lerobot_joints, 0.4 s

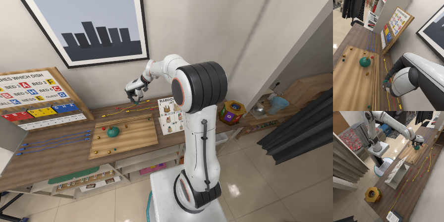R joints -6 17 99 30 58 -99, 635 197 1052, 3 5 -100, 45 89 6, 0, tips 21 50 176, 24 79 178, 9 64 89, -15 60 80, -31 60 72. Torso joints 531. Base. Head -15 48. Camera 18 137 1596, 65 -17 -74, -26 -97 0
{"j1.pos": -5.8, "j2.pos": 17.2, "j3.pos": 98.6, "j4.pos": 30.4, "j5.pos": 58.0, "j6.pos": -99.1, "grip.pos": 0, "thumb_x.pos": 21.3, "thumb_y.pos": 49.9, "thumb_z.pos": 176.2, "index_x.pos": 23.7, "index_y.pos": 79.3, "index_z.pos": 178.2, "middle_x.pos": 9.0, "middle_y.pos": 63.9, "middle_z.pos": 89.1, "ring_x.pos": -14.6, "ring_y.pos": 60.4, "ring_z.pos": 79.6, "little_x.pos": -31.4, "little_y.pos": 59.8, "little_z.pos": 72.0, "t1.pos": 531.4, "forward.pos": 0.0, "left.pos": 0.0, "turn_left.pos": 0.0, "pan.pos": -14.9, "tilt.pos": 47.9}

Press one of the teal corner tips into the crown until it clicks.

{"j1.pos": 4.7, "j2.pos": 8.4, "j3.pos": 101.5, "j4.pos": 24.3, "j5.pos": 63.8, "j6.pos": -94.8, "grip.pos": 0, "thumb_x.pos": 23.0, "thumb_y.pos": 63.3, "thumb_z.pos": 172.1, "index_x.pos": 25.8, "index_y.pos": 64.5, "index_z.pos": 173.0, "middle_x.pos": 8.9, "middle_y.pos": 63.3, "middle_z.pos": 89.7, "ring_x.pos": -15.0, "ring_y.pos": 60.8, "ring_z.pos": 79.5, "little_x.pos": -30.6, "little_y.pos": 59.4, "little_z.pos": 72.4, "t1.pos": 531.3, "forward.pos": 0.0, "left.pos": 0.0, "turn_left.pos": 0.0, "pan.pos": -15.0, "tilt.pos": 47.9}
